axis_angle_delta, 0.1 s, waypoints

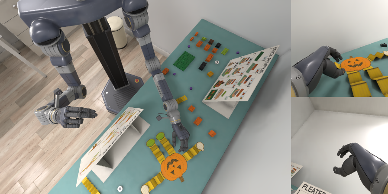R 491 -138 401, 43 87 -24, 27 13 95, 42, tips 15 18 124, 24 76 125, 6 75 125, -10 40 66, -22 39 59. L 733 161 60, 62 -35 -70, -78 -27 -56, 31, tips 15 -23 125, 24 -69 125, 6 -69 125, -10 -40 66, -22 -39 59. Base. Camera 711 9 920, -36 12 -93, 40 91 -4

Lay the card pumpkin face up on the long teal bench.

right position: -0.1 0.0 0.0; rotation: 0.96 0.22 0.17 0.2; gripper: 4.1; thumb: 0.0 0.0 0.0; index: 0.0 0.0 0.0; middle: 0.0 -0.1 0.0; ring: 0.0 0.0 0.0; little: 0.0 0.0 0.0
left position: -0.2 0.7 2.3; rotation: 0.78 -0.12 -0.62 4.5; gripper: 3.0; thumb: 0.0 -0.1 0.0; index: 0.0 0.0 0.0; middle: 0.0 0.0 0.0; ring: 0.0 0.0 -0.1; little: 0.0 0.0 0.0
base: 0.0 0.0 0.0
